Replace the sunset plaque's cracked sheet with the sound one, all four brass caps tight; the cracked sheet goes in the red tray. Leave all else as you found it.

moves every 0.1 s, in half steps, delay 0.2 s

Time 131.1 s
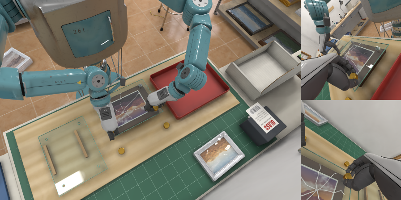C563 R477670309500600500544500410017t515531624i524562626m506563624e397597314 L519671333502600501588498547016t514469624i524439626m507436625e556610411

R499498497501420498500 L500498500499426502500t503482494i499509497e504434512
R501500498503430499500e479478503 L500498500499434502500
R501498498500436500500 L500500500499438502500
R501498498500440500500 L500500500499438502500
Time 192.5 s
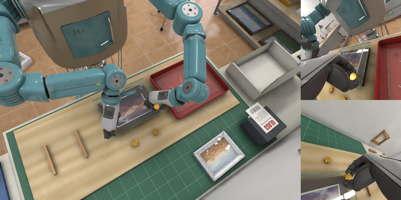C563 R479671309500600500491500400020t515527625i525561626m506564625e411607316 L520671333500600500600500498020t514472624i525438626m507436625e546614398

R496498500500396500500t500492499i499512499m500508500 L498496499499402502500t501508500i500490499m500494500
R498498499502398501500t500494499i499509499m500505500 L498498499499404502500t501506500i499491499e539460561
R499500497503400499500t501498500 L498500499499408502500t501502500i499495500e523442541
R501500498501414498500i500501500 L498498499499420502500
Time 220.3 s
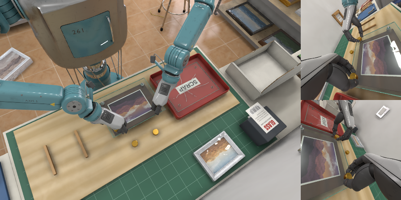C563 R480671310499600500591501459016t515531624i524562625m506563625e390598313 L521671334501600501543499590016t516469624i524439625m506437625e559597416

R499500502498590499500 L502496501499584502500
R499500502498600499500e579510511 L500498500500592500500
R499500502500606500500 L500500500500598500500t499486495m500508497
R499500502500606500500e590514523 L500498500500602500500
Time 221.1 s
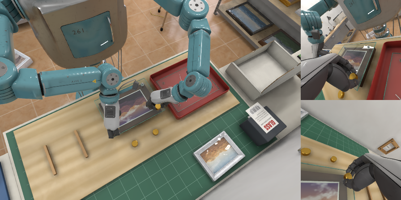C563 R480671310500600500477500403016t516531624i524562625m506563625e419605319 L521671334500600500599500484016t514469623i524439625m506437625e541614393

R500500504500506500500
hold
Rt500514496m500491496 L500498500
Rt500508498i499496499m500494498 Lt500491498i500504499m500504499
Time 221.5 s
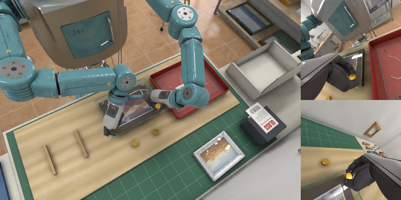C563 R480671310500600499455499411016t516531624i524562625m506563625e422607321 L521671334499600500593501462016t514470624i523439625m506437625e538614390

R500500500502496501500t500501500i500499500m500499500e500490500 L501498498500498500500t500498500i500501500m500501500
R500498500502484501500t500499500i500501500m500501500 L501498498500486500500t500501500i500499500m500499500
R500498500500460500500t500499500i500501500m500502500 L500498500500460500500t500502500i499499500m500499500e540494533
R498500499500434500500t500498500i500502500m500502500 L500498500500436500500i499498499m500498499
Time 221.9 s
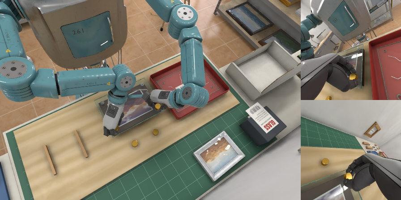C563 R480671310500600500457499410018t516530624i524563625m506564626e422605320 L521671334500600500593500464018t514470624i524438625m506436625e538615391

R499500497500412500500t500498500i500502500m500502500 L500498500500416500500t500502500i499498500m500498500
R498500499502400501500t499493500i500506500m500506500e419478474 L500500500500404500500t500506500i500492500m500494500e572490584
R498498499502396501500t499493500i500506500 L500500500500400500500t501505500i500492500
R498498499503396499500t499495500 L497498501500402500500
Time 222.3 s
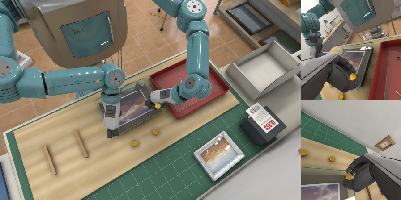C563 R480671310500600499507499400023t516528624i524565625m506566626e409602315 L521671334500600500599500512023t514473624i523435625m506434625e552613405

R499500497501398498500e417488489 L498498499500404500500t501502500i500498500e535460556
R499500497501404498500 L500500500497412501500e519438534
R501498498500418500500 L500500500499424502500
R501498498500430500500 L500498500499434502500
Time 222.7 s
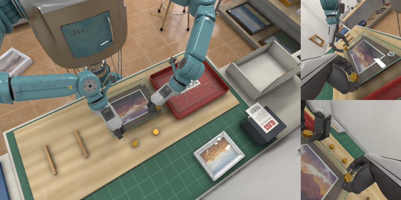C563 R480671310499600500572500431034t515522624i524571625m506572626e393599313 L521671334501600501568499573034t515477624i523428625m506429625e559604416

R500500500503436499500e489480502 L500500500499438502500e492450495
R499500497503438499500 L500500500499438502500
R502498497498440499500 L499500502500436500500
R503500499498438499500e493542496 L500500500500432500500
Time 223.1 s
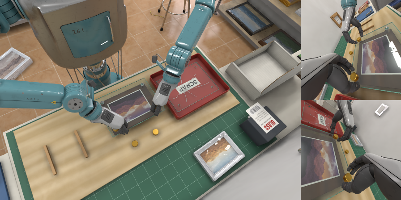C563 R480671310499600500597501475035t515522624i524571625m506572626e389595313 L521671334500600500528500596034t515478624i523428625m506429625e558594416

R502500501500432500500e494576494 L501500498500426500500
R498500499502428501500e507584497 L501500498500422500500
R498502499500418500500 L498500499500412500500
R499500502500408500500 L498498499498402499500e459506438
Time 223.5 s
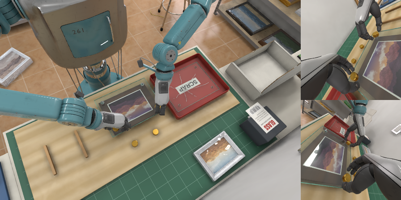C563 R480671310499600500598501521035t515522624i524571625m506572626e389608312 L521671334500600501478499597034t515478624i523428625m506429625e556597412

R499500502500402500500 L500500500498396499500
R500500500500400500500 L500500500500394500500e440512428
R500504500500398500500 L500502500500394500500
R501502498499398502500 L498502499501398498500
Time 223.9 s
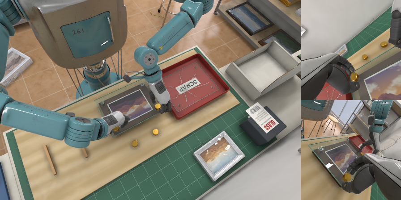C563 R480671310500600500565500576035t515522624i524571625m506572626e405615315 L521671334500600500420500560034t515478624i523428625m506429625e547599398

R500500500499428502500 L497502501501428498500e457518463
hold
R497500498497494501500 L500500500500494500500
hold
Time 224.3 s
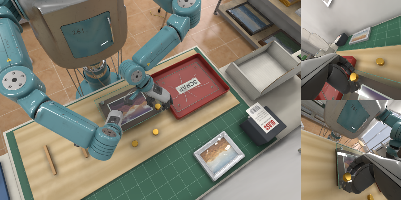C563 R480671310500600501511499599035t515522624i524571625m506572626e423615322 L521671334500600500400500504034t515478624i523428625m506429625e538603390

R501500498
hold
hold
hold
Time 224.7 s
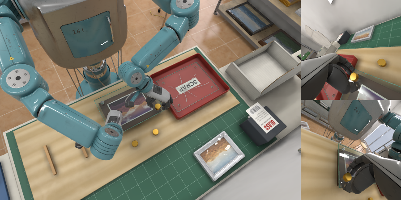C563 R480671310500600500511500599035t515522624i524571625m506572626e423615321 L521671334500600500400500503034t515478624i523428625m506429625e538603390

R501500498
hold
hold
Rt500502500i500498500m501498499 Lt500499500i500501500m500502500
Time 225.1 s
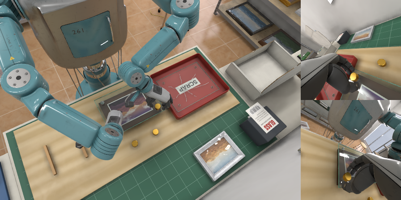C563 R480671310500600500511500599035t515522624i524571625m506572626e423615322 L521671334500600500400500504034t515478624i523428625m506429625e538603390

Rt500505500i500495500m501494499 Lt500496500i500504500m500505500
Rm500495500
Rt500504500i499495500m500495500 Li500504500m500505500
Rt500504500i499495500m500496500 Lt500497500i500504500m500505500
Rt500504500i500495500m500495500 Li500504500m500505500
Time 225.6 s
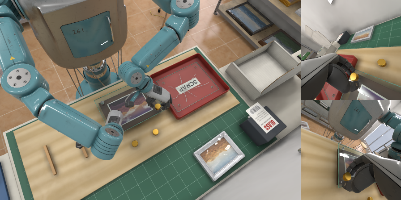C563 R480671310500600500511500599026t515526624i524567625m506567625e423615322 L521671334500600500400500504027t515474624i523432625m506433625e538603390

Rt500504500i500500499m500495500 Lt500497500i500504500m500505500
Rt500499500i500498499m499500500 Lt500497501i500504500m501500500
Rt500505499i499495499m500498499 Lt500500501i500505500
Rt501511497i499492499m500496498 Lt500497499i500502499m500503498
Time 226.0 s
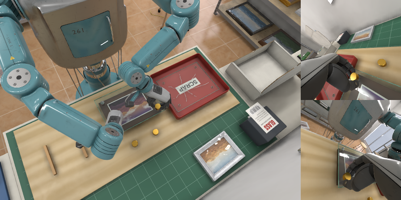C563 R480671310500600500511500599021t515528624i524565625m506563626e423615322 L521671334500600500400500504020t515472625i524437626m506437626e538603390

Ri499492498m500495498 Lt501491497i499504498m499508497
Rt501512497i499491498m500494498 Lt501489496i499504498
L500500500500502500500t501489497i499505499
R500498500499522502500t501513496i498490497m500494498 L500498500500522500500
R498498499499548502500t502515496e436496470 L500498500500548500500
R498498499498574499500t503516495i498489496m499493497 L500498500500574500500i500505498e543478540
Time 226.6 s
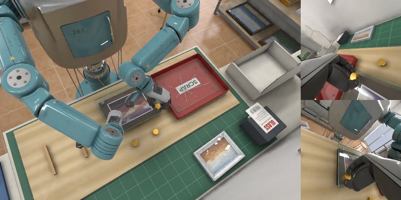C563 R480671310500600500512500599017t515530624i524563626m506561625e421615321 L521671334500600500400500506018t515471624i523437625m506439625e539602391

R500498500498592499500 L500498500500594500500
R499498502499600497500 L500498500500604500500t500488497i499506498m500506498e559478567
R501498503502600497500m500494498e401480484 L499498502499604502500t500487496i499508498m500507498
R501496503501594498500 L499498502501602503500t500485496
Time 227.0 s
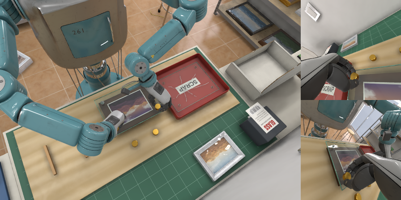C563 R480671310499600499563502578016t514531624i524563625m506560625e400614314 L521671334500600500419500559017t516470624i524437625m506440625e549598401

R501496503501588498500 L499498502502598501500m500508497
R502498504499582497500 L499498502500590500500e528492549
R501498503501576498500 L497498501499580502500i498509497e514480530
R502498504501572498500e490480501 L497498501501576503500e501468513
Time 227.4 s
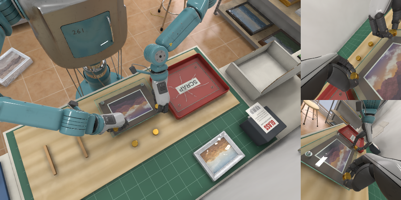C563 R480671310499600499597501522016t514530624i524562625m506560625e388606312 L521671334500600501478499598016t516469624i524437625m506439625e557596414

R502498504501566498500e493516500 L498498499499568502500
R502498501501564498500 L499496497497562501500e504508505
R502498501500562500500t506517495i498491497 L499496497498558499500e512546508
R502498501498568499500 L498498499500564500500e513578509
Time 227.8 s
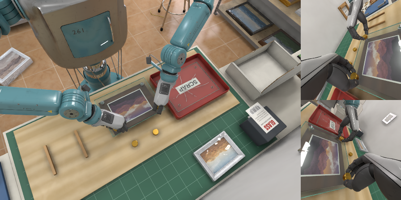C563 R480671310499600500596501473016t513530624i524562625m506560625e386606312 L521671334500600501529499596016t516470624i524438625m506441625e558593416

R502498501498578499500 L498498499500572500500e504590498
R503498502500588500500 L500498500501582503500
R503500502499598502500 L499498502501590503500
R502500501499604502500 L499498502499596502500t500484495m500505498
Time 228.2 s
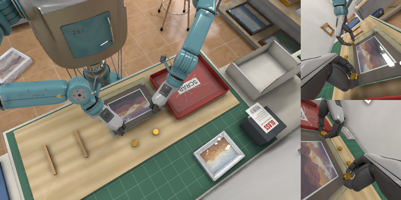C563 R479671310500600500570500429016t514530624i524562625m506560625e393608313 L521671334501600500570499571016t516471624i524438625m506441625e559609415

R502500501499608502500e597510520 L499498502500602500500
R502498501497608501500 L500498500500604500500
R502500501499608502500e598498532 L499498502502606501500
R501500503499590502500 L499498502503588499500e417490422
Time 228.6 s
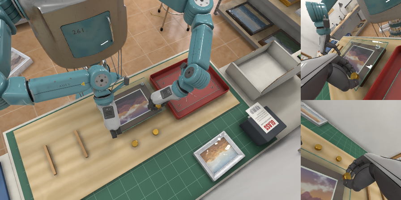C563 R480671310500600500504500400016t515530624i524562625m506560625e411611316 L521671334500600499599500510016t516470624i524438625m506441625e548615400

R499498502499550502500 L499498502501548498500
L499498502501516498500
hold
hold
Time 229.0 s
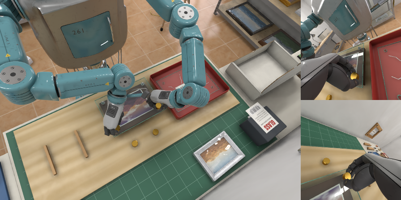C563 R480671311500600500456500410016t515530624i524563625m506560625e421611320 L521672334499600499593500462016t516470624i524437625m506441625e538614390

hold
Ri498489497m500496498
L501496503
hold
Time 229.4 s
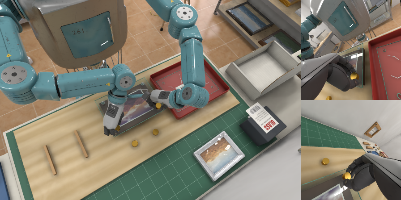C563 R480671311500600500456500410016t516530624i524563625m506560625e421611320 L521672334500600500592500462016t516470624i524437625m506441625e538614390

hold
L499498502
R497500501
hold
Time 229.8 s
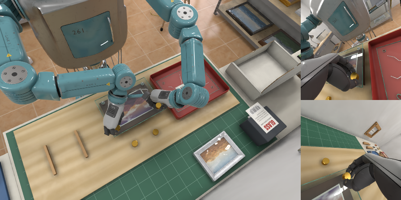C563 R480671311500600500456500410016t516530624i524563626m506559625e421611320 L521672334500600500592500462016t516470624i524437625m506440625e538614390

Rt502514496i498491497m500498499 Lt500488496i499506498m500505498
R500500500500498500500t501505499i499497499m500499500 L502496504500498500500t500495499i500502500m500502500
R504500500500492500500t500499500i500501500m500501500 L503496507500492500500t500501500i500499500m500499500
R504498500500472500500t500499500i500501500m500501500 L504496505500470500500t500501500i500499500m500499500
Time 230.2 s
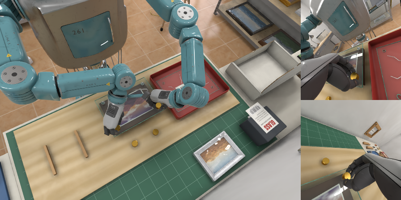C563 R480671311500600500456500410017t516530624i524563626m506560625e421611320 L521671335500600500593500462017t515470624i524437625m506440625e538614391

R503498499500446500500t500499500i500502500m500502500e463480483 L502498504501446498500t500501500i500498500m500499499
R501498498500420500500t500498500i500502500m500502500 L501498503501422498500t500502500i500498500m500498500
R502498501500404500500t500495500i500505500m500507500 L502498501500406500500t500505500i500495500m500495499e571488582
R499500502500398500500t499492500i500507500m500511500 L500500500499400502500t500507500i500494500m500490499
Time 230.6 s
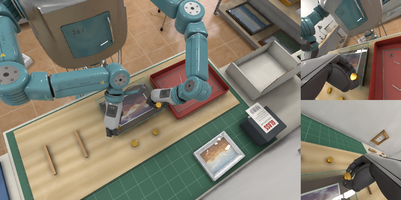C563 R481671310500600500490500400021t516527625i524565626m506562625e414608317 L522671335501600500600499496022t515473624i524435625m506437626e548613400

R500500500500396500500t499495500i500505500m500510500e412482481 L500500500499402502500t500504500
R498500499502396501500t499498500m500505500 L500500500499404502500m500495500
R498498499502400501500m500500501 L498498499498408499500e524444544
R501500498503414499500t500501500 L497500501499420502500m500501500e511434524
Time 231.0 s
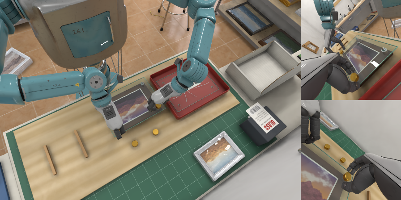C563 R481671311499600499561500421036t515521625i524572626m506573625e397604313 L522671335501600501579499562035t515478624i524429625m506427625e559609415

R500500496501430498500m500499500 L499498502499432502500
R501498498501438498500e483478501 L500500500499438502500e492446497
R500498500500438500500 L500500500499440502500
R501498498500440500500 L500500500502438501500
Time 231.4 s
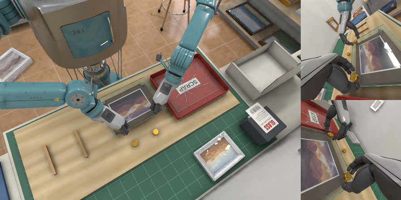C563 R480671311499600500593500465035t515522625i524572626m506571625e388602312 L522671335501600500537500593035t515478624i524429625m506428625e559596418

R501500498500440500500 L500500500502436501500
R501500498500434500500e504542498 L501500498500428500500e492508483
R500500500500428500500e510564499 L501500498498420499500
R497502501502420501500 L499498497498412499500
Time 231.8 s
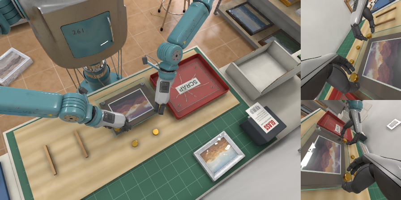C563 R481670310499600499600501508034t515522625i524572626m506571625e388604312 L522671336500600501492499600034t515478624i524429625m506428625e558595416

R499502502500410500500 L498500499498404499500e466508442
R502500501500404500500 L499502502500398500500
R502500501500400500500 L500500500500396500500e447512430
R500502500500398500500 L500500500500394500500
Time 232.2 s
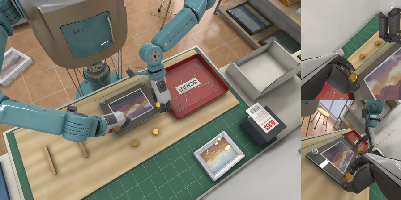C563 R480671310500600500576501565034t515522625i524572626m506571625e398614313 L521671335500600500431500573034t515478624i524429625m506428625e551597404

R500502500500396500500 L500502500501394498500e439518436
R500502500499414502500 L499504502501414498500
R500500500499454502500e564486527 L497500501500454500500
R498500499496486502500 L499500502500486500500
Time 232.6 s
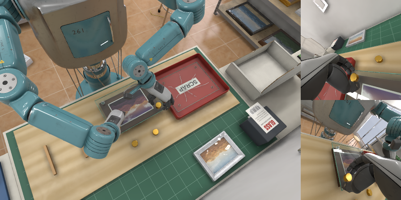C563 R481671311501600501517499599034t515522625i524572626m506571625e421616321 L521671335500600500400500510034t515478624i524429625m506428625e540601392

hold
hold
R501500498500500500500
hold
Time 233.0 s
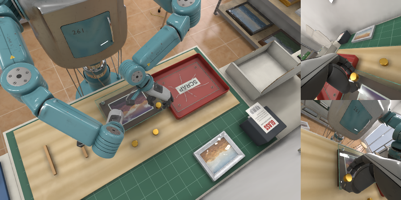C563 R480671311500600500511500599034t515522625i524572626m506571625e423614321 L521671335500600500400500504034t515478624i524429625m506428625e539602391

L501500498
L501502498
L501502498
hold
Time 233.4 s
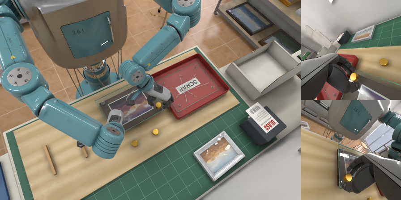C563 R481671310500600500510500599034t515522625i524572626m506571625e423614322 L521671335500600500400500504034t515478624i524429625m506428625e539602391

hold
Rt500503500i500496500m500498500 Lt500498500i500503500m500502500
Rt500505500i500493500m500495500 Lt500495500i500505500m500505500
Rt500505500 Li500505500
Rt500505500i500493500m500495500 Lt500496500i500506500m500505500
Rt500505500i500493500m500495500 Lt500496500i500506500m500505500
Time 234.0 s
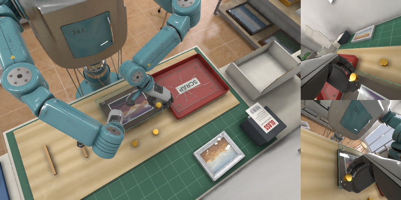C563 R481671310500600500510500599027t515525625i524567626m506568625e423614322 L521671335500600500400500504028t515475624i524432626m506431625e539602391

Rt500505500i500493499m500495500 Lt500496500i500506500m500505500
Rt500499500i500498499m500498500 Lt500496500i500506500m500505500
Rt500506498i499496498m500498498 Lt500498499i499502499m500501499
Rt501513496i498493498m500495498 Lt501492497i499504498m500503498
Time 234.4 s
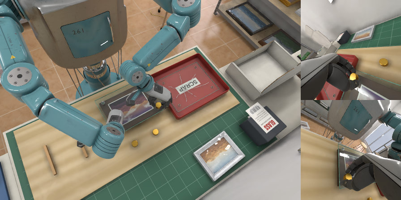C563 R481671311500600500510500599019t515528625i525561626m506564626e423614322 L522671335500600500400500504019t515472625i524438626m506437626e539602391

Rt501518494i498490497m500493497 Lt501485495i498507497m500506497
R500498500500504500500 L498500499500502500500t501483495i499508497m500507497
R500498500500524500500i498490497m500492497 L500498500500524500500
R500498500500550500500 L500498500500550500500
R500498500498576499500 L500496500500578500500t501485496e544478543
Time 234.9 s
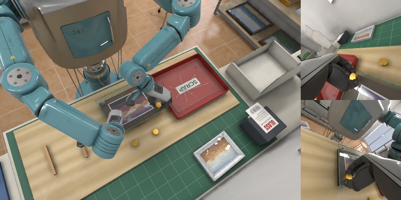C563 R481671310500600500513500599016t515531624i524561626m506564625e421614320 L521672335500600500400500506016t515470624i524439625m507437625e540602391

R498498499498594499500 L500496500500596500500i498508498
R497496501501600498500e390486474 L500496500500604500500e556480567
R500498500501600498500 L500498500499604502500
R498498499501596498500 L500498500501602503500e546490568
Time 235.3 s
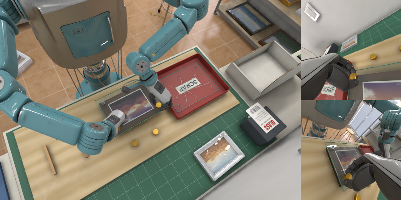C563 R480671310499600499564501577016t515531624i524561626m507564625e400613314 L521671335500600500420500560016t516469624i524439625m507437625e550598402

R498498499499592497500t503515496e448444495 L500498500500600500500
R498496499498582499500 L501498498500588500500
R498496499498572499500e491430503 L501498498499576502500
R498498499501566498500e506440506 L500500500501568503500e502472511
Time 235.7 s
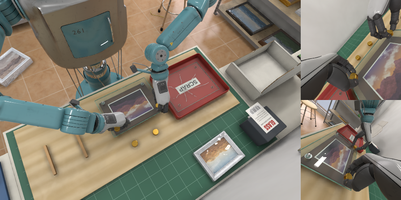C563 R480671311499600499598501520016t515531624i524561626m507564625e389603312 L521671335501600501481500598016t516469624i524439626m507437625e558595414

R498498499501560498500 L501498498501562503500
R498496499500558500500 L501496498500558500500e501496503
R498498499500560500500 L502498497500556500500e512540510
R498498499498566499500 L501500498500560500500e515576510
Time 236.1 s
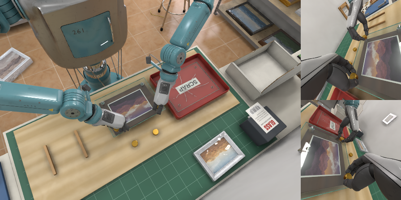C563 R480671311499600500597501474016t515531624i524561626m507564625e390595313 L521671335500600501529499596016t516469624i524439626m507437625e558592416

R500500500498576499500 L501500498502568501500e507592500
R500498500500586500500 L502498501502578501500
R498500499501596498500e567508507 L502500501501588503500
R498500499498602499500 L502500501501594503500
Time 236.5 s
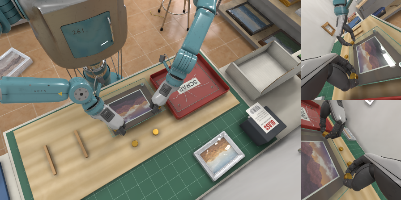C563 R480671311499600500572500431016t516531624i524561626m507564625e396597313 L521671334501600501568499573016t516469624i524438626m507437625e559608415

R497500501498606499500 L500500500499598502500
R497498501500606500500e586518525 L500500500500602500500
R497500501500606500500 L500500500500606500500
R499500502499594502500 L499500502500594500500e414494416
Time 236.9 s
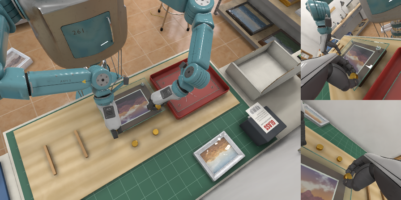C563 R480671311501600500507500400017t516531624i524561626m507563625e413601317 L521671334500600500599500514016t516469624i524438626m507436625e549614401

R499500502499556502500 L499500502500554500500
hold
R499498502
L500498500501502498500
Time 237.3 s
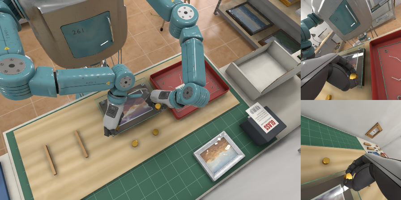C563 R480671311500600500455500411016t516531624i524560626m507563625e423604321 L521672334499600500593501462016t516469624i524439626m507437625e538614390

Lt499486496
L500498500500500500500
Rt502514496i499491497m499493497 Lt499487496i499508497m499506498
Rt501507499i499496499m500497499 L500498500500498500500t500494498i499503499m500503499
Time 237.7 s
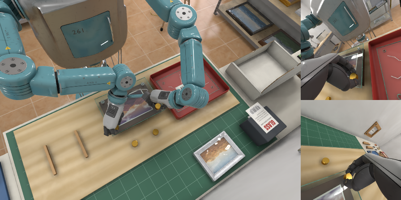C563 R480671311500600500455500410016t516531624i524560626m507563625e422604321 L521672334500600501592501461016t516469624i524439626m507437625e537614389

R496498502500496500500t500499500i499500500m501500500 L498498499500494500500t501500500i500499500m501500500
R496498502500476500500t500499500i499501500m500501500 L498498499500476500500t501501500m500499500
R496500502500450500500t500499500i500502500m500502500e465480484 L500498500498450499500t501501500i500498500m500498500
R497500501500424500500t500498500m500503500 L500498500498426499500t500502500i500498500m500498500
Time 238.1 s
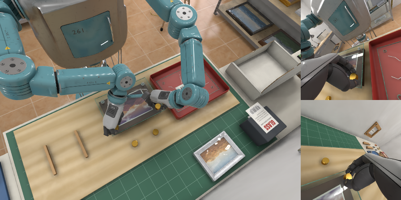C563 R479671311500600500458500409019t516529625i524562626m507564625e421604320 L521671334500600500594501465019t516471624i524438626m507436625e539614391

R499498502500406500500t500497500i500503500m500504500 L500498500500410500500t500503500i500496500m500496500e573488578
R500498500500398500500t499492500i500510499m500507500 L497500501502402501500t500507500i499491499m500493500
R498500499500396500500t499495500m500504500e410482480 L499500502500402500500t500505500m500495500
R498498499500398500500i500506499 L500500500499404502500i500496500
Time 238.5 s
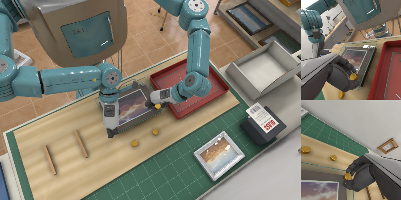C563 R479671311500600500514500401025t516526625i524565626m507568625e407599315 L521671334501600500598499519025t515474624i524434626m507433625e553612406

R500498500502400501500i500501500 L500498500499406502500e527446546
R501500498502410501500i500499500 L500500500499416502500
R499500497503422499500e464484500 L500500500500428500500
R499500497503432499500e483472504 L499500502500434500500e498458506
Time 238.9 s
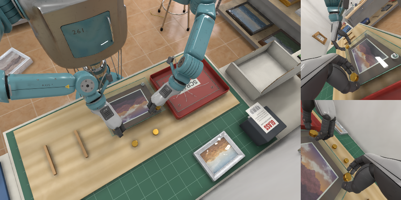C563 R479671311499600499577500436035t515522625i524573625m507571625e392597313 L521671334501600501564499577034t515478624i524428626m507429625e559602416

R501498498501436498500 L499498502499436502500
R503498499498440499500 L500500500499438502500
R504498498498442499500e493526496 L502500497500438500500
R501500498500438500500e487566491 L499500497500432500500
